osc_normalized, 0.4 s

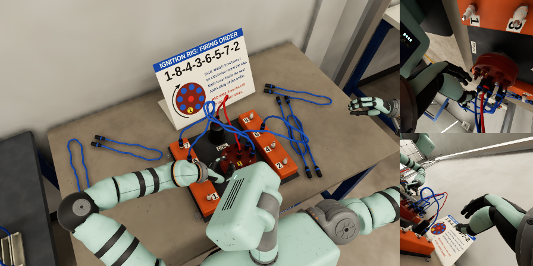R 358 -550 235, 51 71 -48, 24 42 87, 22, tips 12 22 104, 20 57 105, 5 57 105. L 402 -81 174, 48 -85 -21, 79 31 53, 22, tips 13 -22 104, 20 -57 106, 5 -57 106. Base. Camera 4 189 1052, 52 -23 -83, -44 -90 -3

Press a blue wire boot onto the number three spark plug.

[0.000, 0.000, 0.000, 0.000, 0.000, 0.000, 0.45, 0.000, 0.000, 0.000, 0.000, 0.000, 0.000, 0.000, 0.000, 0.000, 0.173, 0.406, 0.038, 0.275, -0.140, -0.330, 0.44, 0.000, 0.000, 0.000, 0.000, 0.000, 0.000, 0.000, 0.000, 0.000, 0.000, 0.000, 0.000]
